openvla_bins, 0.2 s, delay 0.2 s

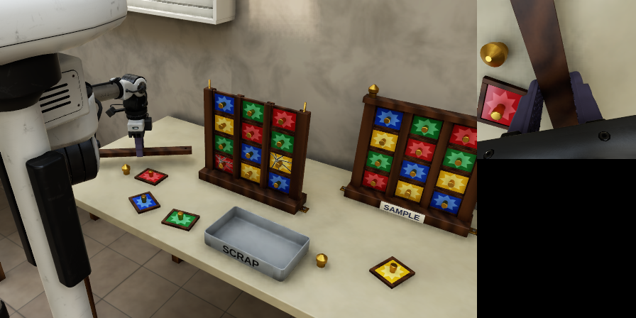R -327 -29 1366, -2 88 48, -11 -48 87, 31. Base. Camera 697, 2 -87 -49

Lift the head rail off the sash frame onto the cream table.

128 135 133 128 128 128 0 128 128 128
